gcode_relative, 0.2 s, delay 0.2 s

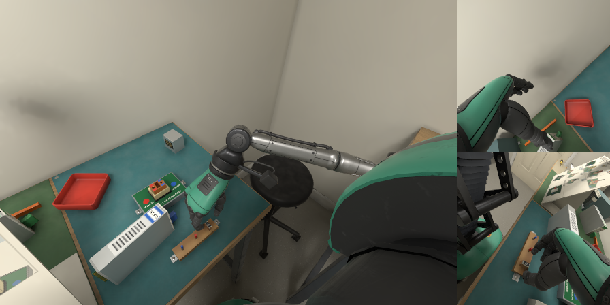R 310 -133 56, -1 0 -100, -20 98 0, 22, tips 14 21 124, 15 73 126, 6 43 74, -10 40 66, -21 39 60. L 560 172 334, 0 0 -100, -100 0 0, 96, tips 15 12 123, 21 -106 124, 4 -106 125, -13 -107 122, -28 -104 102. Base. Camera 95 -43 526, 59 -38 -71, -52 -85 3

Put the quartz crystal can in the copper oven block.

T1 G91 G1 X0.2 Y0.5 Z-3.1 A0.0 B-0.2 C0.0 S16.7
T1 M100 (thumb) 0.9 4.5 0.0
T1 M100 (index) 0.0 -5.4 0.0
